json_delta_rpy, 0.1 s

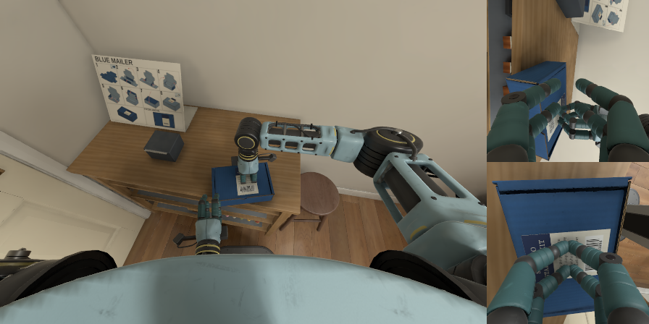R 392 -15 880, -9 0 -100, -99 -9 9, 0, tips 19 -4 129, 19 5 131, -19 7 131, -19 -3 130. L 287 101 924, 95 9 -31, 31 3 95, 17, tips 19 17 131, 19 -16 131, -19 -17 131, -19 17 131. Base. Head 0 58. Camera 120 0 1426, 53 0 -85, 0 -100 0

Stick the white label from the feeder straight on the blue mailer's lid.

{"right": {"position": {"x": -14.9, "y": -1.0, "z": 1.1}}, "left": {"grip": 0.15}}
